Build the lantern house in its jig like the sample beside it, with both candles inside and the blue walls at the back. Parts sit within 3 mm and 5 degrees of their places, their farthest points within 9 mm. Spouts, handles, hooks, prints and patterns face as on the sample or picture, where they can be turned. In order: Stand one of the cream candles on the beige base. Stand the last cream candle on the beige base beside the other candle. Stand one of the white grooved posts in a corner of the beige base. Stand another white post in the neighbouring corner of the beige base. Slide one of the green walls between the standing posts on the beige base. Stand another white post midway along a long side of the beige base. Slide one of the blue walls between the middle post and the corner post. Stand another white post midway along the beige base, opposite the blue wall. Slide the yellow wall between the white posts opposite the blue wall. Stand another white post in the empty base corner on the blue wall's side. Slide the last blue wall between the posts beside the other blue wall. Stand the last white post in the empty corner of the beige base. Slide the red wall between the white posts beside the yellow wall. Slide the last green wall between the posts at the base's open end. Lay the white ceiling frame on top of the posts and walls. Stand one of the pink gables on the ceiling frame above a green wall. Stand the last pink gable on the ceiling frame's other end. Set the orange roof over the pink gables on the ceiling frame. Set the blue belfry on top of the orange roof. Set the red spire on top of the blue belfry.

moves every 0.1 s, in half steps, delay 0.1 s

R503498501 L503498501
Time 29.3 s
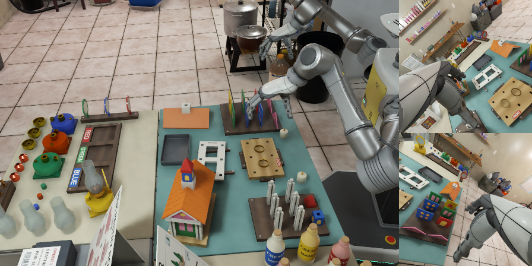C539 R576679594500600500401500516104t509490633i525612635m507613635r489613631e627647671 L550667480500600500599500484104t509510633i525388635m506387635r489387631e611664410

R503496501 L503496501
R503488501e498492501 L503488501e496492502
R503478501e498480501 L503476501e496480502
R503466501e498468501 L503464501e496468502
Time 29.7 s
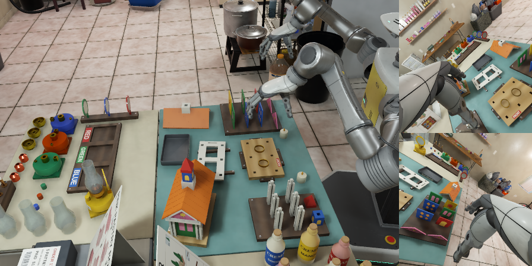C539 R576675594500600500401500516104t509490633i525612635m507613635r489613631e627645671 L550664480500600500599500484104t509510633i525388635m506387635r489387631e611662410

R503458501e497462499 L503456503e496460502
R503448501e499456498 L503448503e495456504
R503446501e499456498 L503446501e493458505
R503452501e499458498 L503452501e493460505
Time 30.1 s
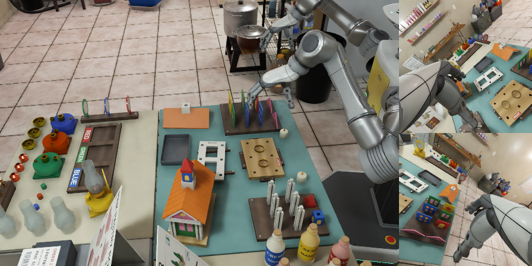C539 R576666594500600500401500516104t509490633i525612635m507613635r489613631e627635670 L550655480500600500599500484104t509510633i525388635m506387635r489387631e611652410

R503458501e497462499 L503456501e495462502
R503458501e498462501 L503458501e496462502
R503458501e498462501 L503458501e496462502
R503458501e498462501 L503458501e496462502
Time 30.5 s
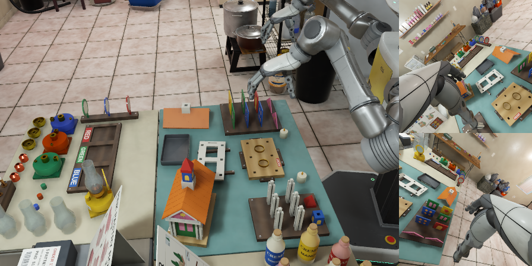C539 R576656594500600500401500516104t509490633i525612635m507613635r489613631e627627670 L550645480500600500599500484104t509510633i525388635m506387635r489387631e610644410

R503460501e498462501 L503458501e496460502
R503458501e498460501 L503456501e496460502
R503456501e498460501 L503454501e496458502
R503456501e498460501 L503456501e496460502
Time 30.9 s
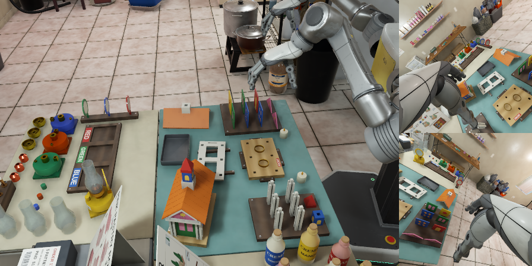C539 R576648594500600500401500516104t509490633i525612635m507613635r489613631e627618670 L550637480500600500599500484104t509510633i525388635m506387635r489387631e610635410

R503458501e498460501 L503458501e496460502
R503454501e498458501 L503454501e496458502
R503454501e498458501 L503454501e496456502
R503452501e498458501 L503452501e496456502
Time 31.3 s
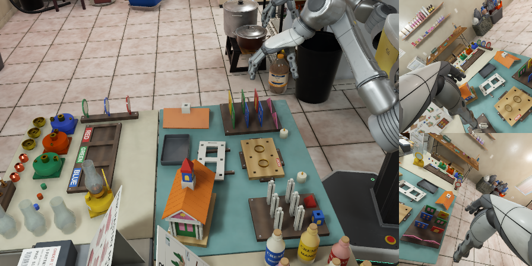C539 R576639594500600500401500516104t509490633i525612635m507613635r489613631e627608670 L550628480500600500599500484104t509510633i525388635m506387635r489387631e610625410

R503456501e498458501 L503454501e496458502
R503456501e498458501 L503454501e495458502
R503456501e498458501 L503456503e496458502
R503460501e498460501 L503460503e498460501
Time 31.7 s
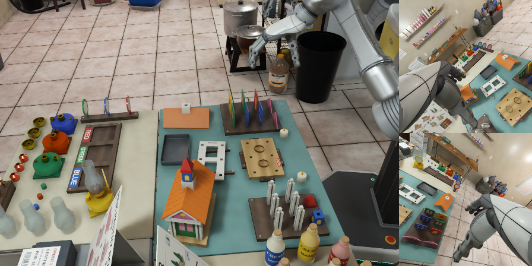C539 R576629594500600500401500516104t509490633i525612635m507613635r489613631e626599670 L550617480500600500599500484104t509510633i525388635m506387635r489387631e611616410

R503470503e499466503 L503468501e499466498
R503480503e498480501 L503480501e500478500
R503490501 Le498492501
hold
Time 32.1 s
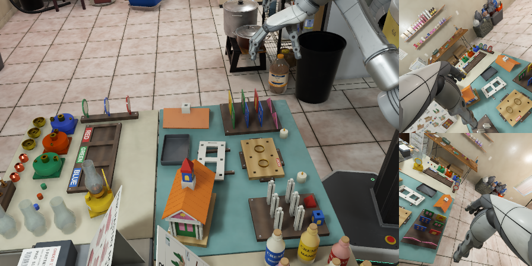C539 R576626594500600500401500516104t509490633i525612635m507613635r489613631e627594671 L550614480500600500599500484104t509510633i525388635m506387635r489387631e611611409

L503496501
hold
hold
B500501502
B500510512
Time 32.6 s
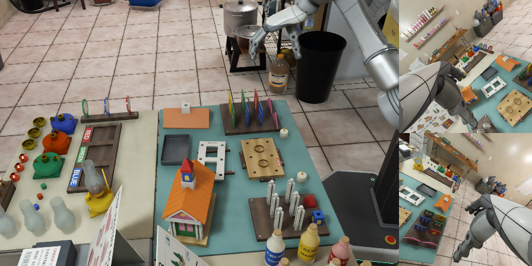C539 R576625594500600500401500516104t509490633i525612635m507613635r489613631e626594670 L550614480500600500599500484104t509510633i525388635m506387635r489387631e611611409

B499525529
B497540545
B496548555
B496549556
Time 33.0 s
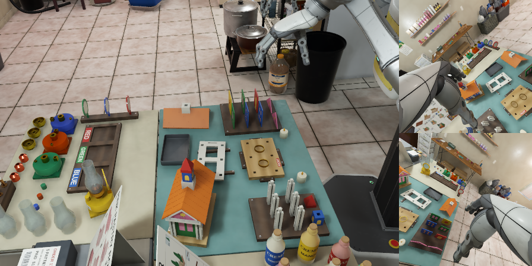C539 R570626572500600500400501507104t509490633i525612635m506613635r489613631e610594647 L555614457500600499600500493104t509510633i525388635m506387635r489387631e627611386

B497542549
B498528533
hold
hold
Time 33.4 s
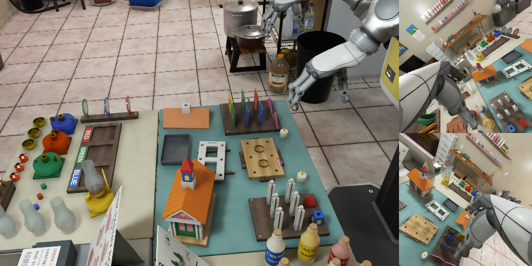C539 R568625537500600501400500494104t509490633i525612635m507613635r489613631e600594626 L566614421500600501600500506104t509510633i525388635m506387635r489387631e640610367

hold
hold
hold
hold
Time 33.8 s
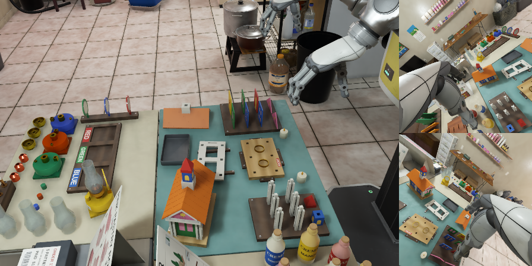C539 R567625541500600500400500495104t509490633i525612635m507613635r489613631e599594626 L565614424500600500600500505104t509510633i525388635m506387635r489387631e641611368

hold
hold
hold
hold
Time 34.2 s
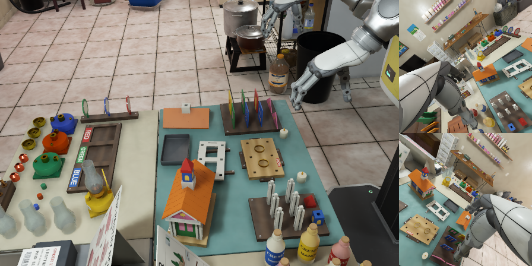C539 R567625540500600500400500495104t509490633i525612635m507613635r489613631e600594626 L566614423500600500600500505104t509510633i525388635m506387635r489387631e641611368

hold
Li499500500m500502500
Li497500500m499521498r499511501
Li494500500m498547484r499545493
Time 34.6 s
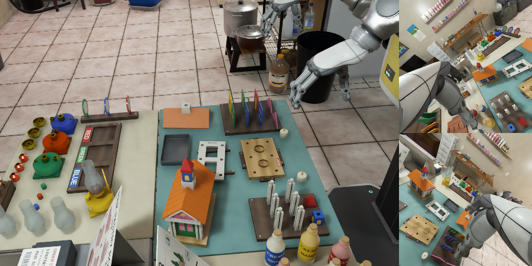C539 R567625540500600500400500495104t509490633i525612635m507613635r489613631e600594626 L566614423500600500600500505103t509510633i524387635m506394635r488389632e641611368

Li493500500m500558458r500563468
Lm501540454r501552444
Lm502516468r502523451
Lm501504488
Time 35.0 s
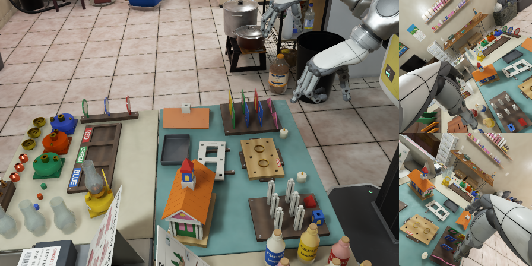C539 R567625540500600500400500495104t509490633i525612635m507613635r489613631e600594626 L565614423500600500600500505074t509510633i517389635m506451591r489456587e641611368

Lm500501493r500500492
Lm500500495
Ri499500500m500498500
Ri497500500m499479498r499489501
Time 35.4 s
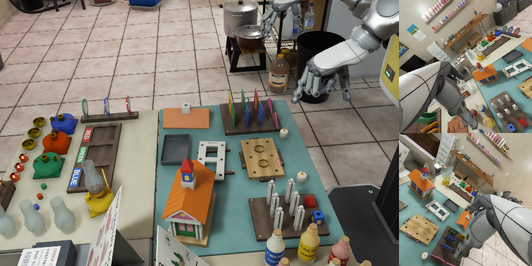C539 R567625540500600500400500495104t509490633i525612635m507613635r489613631e600594626 L565614423500600500600500505073t509510633i517389635m506453581r489457572e641611368

Ri494500500m498453484r499455493
Ri493500500m500442458r500437468
Rm501460454r501448444
Rm502484468r502477451
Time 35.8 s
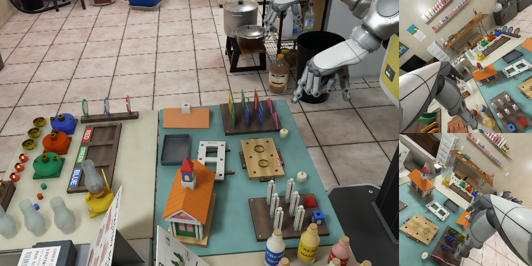C539 R567625540500600500400500495077t509490633i518612634m505555605r487555611e600594626 L565614423500600500600500505073t509510633i517389635m507453580r489457572e641611368

Rm501496488
Rm500499493r500500492
Rm500500495r500500497
R504500500
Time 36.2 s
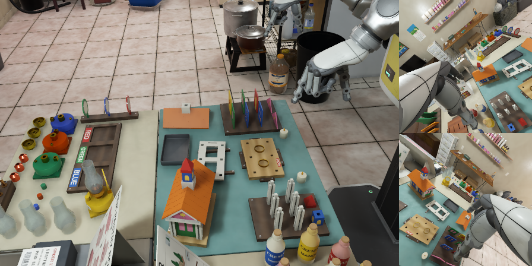C539 R567625540500600500400500495073t509490633i517611635m506547582r489543572e600594626 L565614423500600500600500505073t509510633i517389635m507453580r489457572e641611368

R508504494496498495500
R516508486489498490500e497510503
R524514474479496483500e499514507
R535518465473496477500e500516509
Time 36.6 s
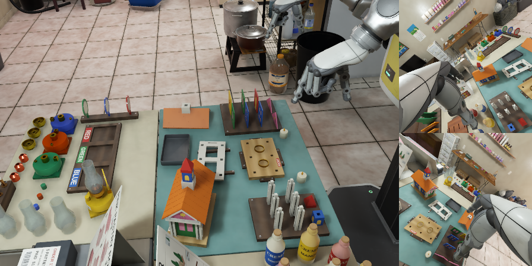C539 R570627536507599493400507493073t509490633i517611635m507547580r489543571e599595626 L565614423500600500600500505073t509510633i517389635m507453580r489457572e641611368

R545518454464496468500e499524512
R556510443454498459500e497530514
R561496436446502452500e499534518
R564480433439506441500e500536520
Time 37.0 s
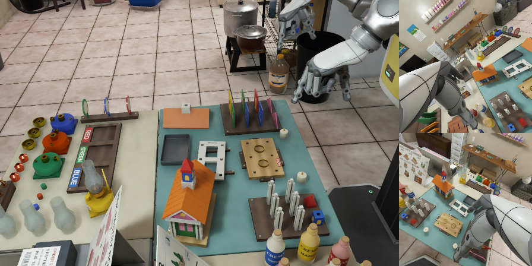C539 R580629525529590469404526487073t509490633i517610635m507547580r489543571e599600629 L565614423500600500600500505073t509510633i517389635m507453580r489457572e641611368

R560458432433514431500e501542522
R544432437427522423500e504546524
R520410445425530413500e505552526
R483392462423540405500e507552525
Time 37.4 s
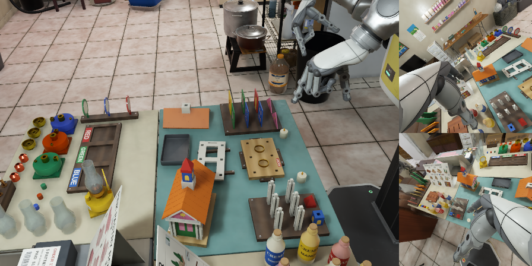C539 R592614507558533425429565474073t509490633i517610635m507547580r489543571e600608633 L566614423500600500600500505073t509510633i517389635m507453580r489457572e641611368

R450396476426548391500e507558525
R451440482434548363500e501582522
R437472491441548345500
R398482506445550339500
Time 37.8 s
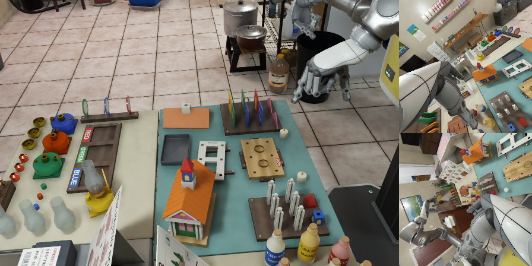C539 R582597502527461412481587455073t509490633i517610635m507547580r489543571e600621637 L566614424500600500600500505073t509510633i517389635m507453580r489457572e641611368

R363502525446554338500
R352546541449554339500
R359592553452552340500
R380634559454552341500
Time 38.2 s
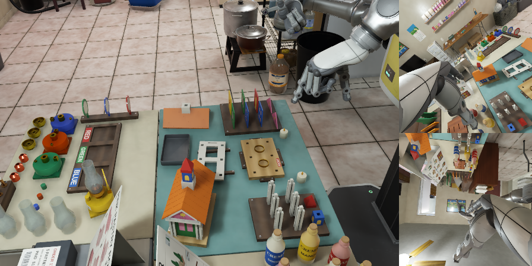C539 R550601509436453439542545421073t509490633i517610635m507547580r489543571e600637638 L565614423500600500600500505073t509510633i517389635m507453580r489457572e641611368

R411666561459552346500
R445686559463554355500
R480692555469554365500e512568497
R514688551476552375500e514562498
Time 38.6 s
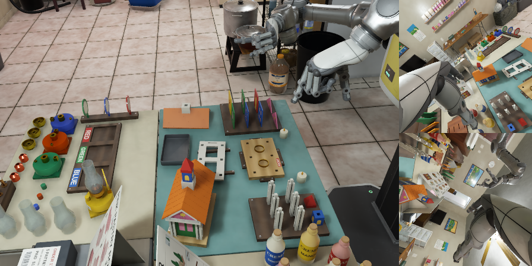C539 R531645524412542477512473404073t509490633i517610635m507547580r489543571e603651638 L565614424500600500600500505073t509510633i517389635m507453580r489457572e641611368

R540676546483550385500e514554498
R558654542488548398500e514546498
R567632538495544413500e514540496
R569610533500540426500e512534497
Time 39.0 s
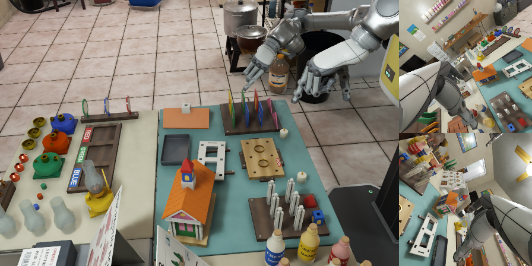C539 R542678533454588491463472412073t509490633i517610635m507547580r489543571e607662638 L565614424500600500600500505073t509510633i517389635m507453580r489457572e641611368

R565588528503534437500e507524497
R558566523504526450500e505518498
R545544518504518465500e505516496
R531528511503512477500
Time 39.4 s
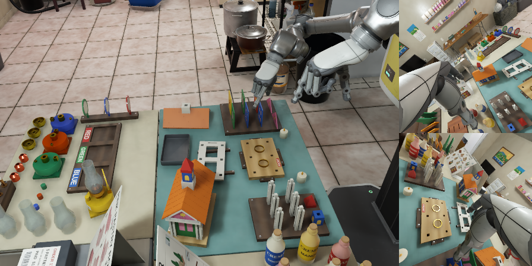C539 R556696538492600499436494423073t509490633i517610635m507547580r489543571e609667638 L565614423500600500600500505073t509510633i517389635m507453580r489457572e641611368

R518514505501506488500
hold
hold
hold
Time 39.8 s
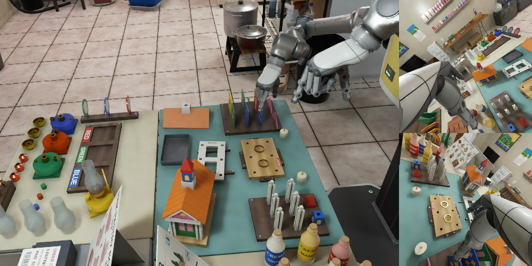C539 R559699539500600500433500426073t509490633i517610635m507547580r489543571e610667638 L565614423500600500600500505073t509510633i517389635m507453580r489457572e641611368

hold
hold
R503496503
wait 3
R507498501t501505501i500497501 L501504508500504500500t501495501i500503501
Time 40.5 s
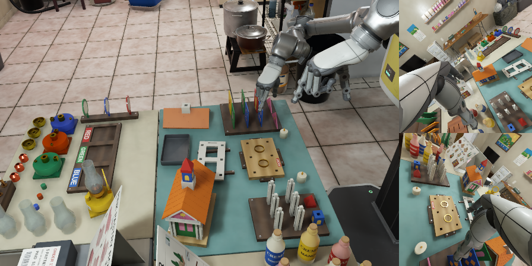C539 R559698539500600500433500426072t509490633i517610635m507547580r489543571e610667639 L565614424500600500600500505073t509510633i517389635m507453580r489457572e641611368

R513502501t501508501i499494501 L498514516500508500500t501492501i499507501
R525518502t502511500i500491500 L496540526500514500500t502489500i500509500
R537536504t502510500i500490500 L494564536500520500500t502490500i500510500
R547556503t502510500i500491499 L493584544500526500500t502490500i500509500
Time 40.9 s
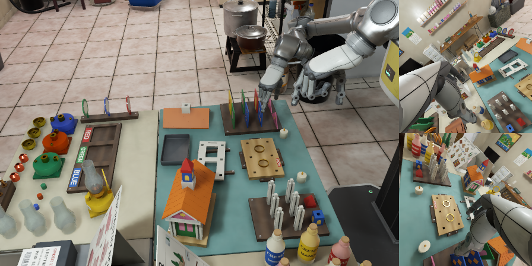C539 R565704540500600500433500426053t511503634i517599636m507547580r489543571e613670640 L564624430501600500600499493054t511497634i517401636m507453580r489457572e640614367

R554570503502500499500t502510500i500491500 L495594548501530502500t502491500i500510500
R554578505t502510500i500490500 L497598547501532502500t502490500i500510500
R554578505t502510500i500490500 L499600546500532500500t502489500i500510499
R547570503t502510500i500489500 L501600548500532500500t502490500i500510500
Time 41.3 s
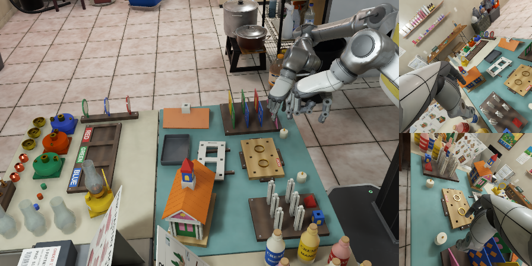C539 R575718540500600500433500426037t513514634i516587636m507547580r489543571e622681641 L563643438500600499596500473037t513486634i517413636m507453580r489457572e639625366

R534558503t500504500i500495500 L505600550503532501500t500497500i500504500r500500499
R519542503t501518497i502482497m500500497r500500498 L508600549503532501500t501483497i502517497m500500497r500500497
R509528500t500498500i500498500m500499500r501500500 L512600547500530500500t500502500i500502500m500501500r501500500
Rt499498500m500500501r500500501 L516600547500530500500t500501500i499499500m500500501r500500501
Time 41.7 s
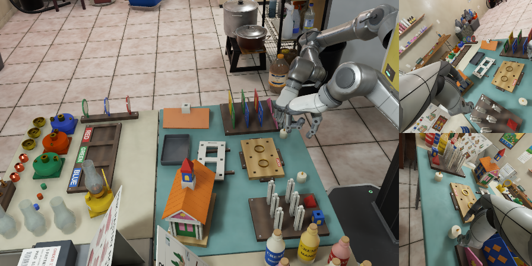C539 R580728540500600500433501426021t514524633i517575635m507547579r489543571e629687641 L565667450500600499586499449022t514477633i517424635m507453579r489457571e637638367

Rt499495501r500500501 L519596548500530500500t499504501
R501498502 L525596548501530502500
L528596549501530502500
L532596547500530500500
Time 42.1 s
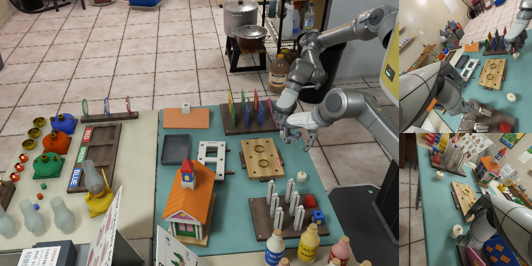C539 R579728540500600500433500426026t514521634i517580636m507547580r489543571e629688641 L569685458500600500575500434026t514478634i516420635m507453580r489457572e636653369

L534594548500530500500
L536594548502530499500
L538594547502530499500
L537594545500530500500
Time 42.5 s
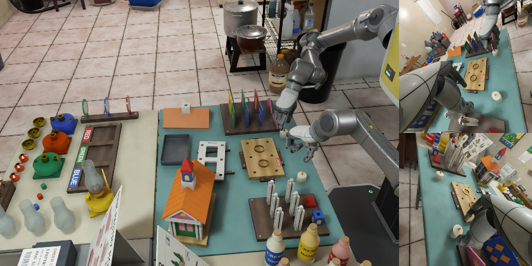C539 R579728540500600500433500426026t514522634i517580636m507547580r489543571e629688641 L576706468501600500558500419025t514478634i516420635m507453580r489457572e636666373

L539590544501528502500
L534582538501526502500
L528570529500522500500
L519552518500514500500
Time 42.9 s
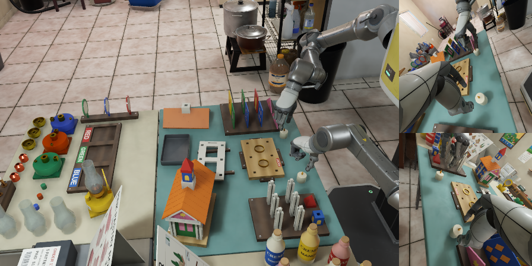C539 R579728541500600500433500426026t514522634i517580636m507547580r489543571e629688641 L583724476500600500541500409025t514478634i516420635m507453580r489457572e637677378

L510532507
L503514501
hold
hold
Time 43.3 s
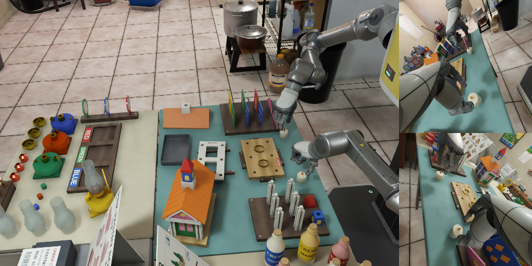C539 R579728541500600500433500426026t514522634i517580636m507547580r489543571e629688641 L584728477500600500539500408025t514478634i516420635m507453580r489457572e638680379

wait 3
L502496499
hold
hold
L503498501
hold
L503500501
L504510498
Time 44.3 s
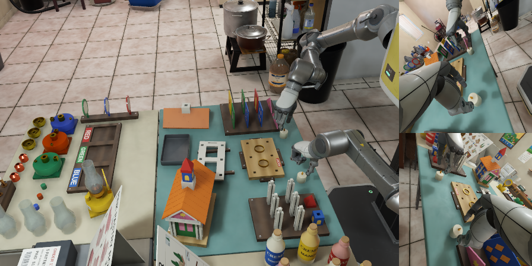C539 R579728541500600500433500426026t514522634i517580636m507547580r489543571e629688641 L584728477500600500539500408025t514478634i516420635m507453580r489457572e638680379

L504520498500502500500t500499500i500501500
L504532498t501495500i500504500
L502540499
L503536501i500504500
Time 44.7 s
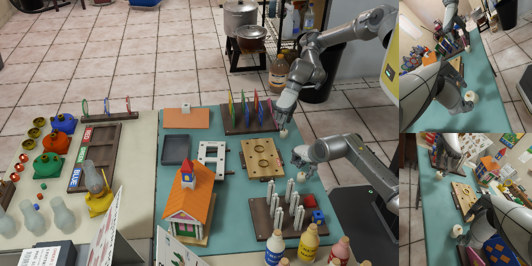C539 R579728541500600500433500426026t514522634i517580636m507547580r489543571e629688641 L584736477500600500539500408019t515474634i516423635m507453580r489457572e640683380

L503528501t501497500i500504500
Lt500502500i500504500
L500504500i500504500
Lt499500500i500501500
